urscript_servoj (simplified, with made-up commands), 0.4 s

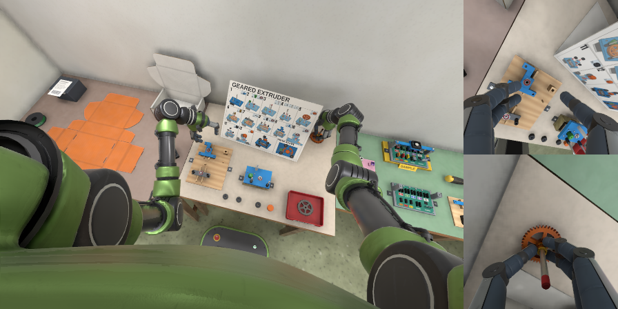R joints 11 38 43 31 -57 123, 713 -301 26, -4 -3 -100, -82 -57 5, 8, tips 0 -14 145, 12 12 147, -12 11 147. L joints 16 4 106 53 -93 112, 524 221 128, 11 -22 -97, 44 -87 24, 60, tips 0 39 145, 12 -38 146, -12 -38 147. Torso joints 726. Base. Head 13 63. Camera 96 14 861, 44 10 -89, 22 -98 0
right: servoj([0.1931, 0.6587, 0.7543, 0.5420, -0.9950, 2.1382])
right: rq_move(238)
right: set_thumb([0.000, -0.014, 0.145])
right: set_index([0.012, 0.012, 0.147])
right: set_middle([-0.012, 0.011, 0.147])
left: servoj([0.2780, 0.0781, 1.8425, 0.9210, -1.6312, 1.9606])
left: rq_move(133)
left: set_thumb([0.000, 0.039, 0.145])
left: set_index([0.012, -0.038, 0.146])
left: set_middle([-0.012, -0.038, 0.147])
set_torso([0.726])
set_base([0.000, 0.000, 0.0000])
set_head([0.2234, 1.1041])

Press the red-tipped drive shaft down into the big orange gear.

right: servoj([0.1931, 0.6585, 0.7533, 0.5422, -0.9945, 2.1377])
right: rq_move(224)
right: set_thumb([0.000, -0.017, 0.145])
right: set_index([0.012, 0.015, 0.147])
right: set_middle([-0.012, 0.016, 0.147])
left: rq_move(132)
left: set_thumb([0.000, 0.040, 0.145])
set_base([0.000, 0.000, -0.0001])
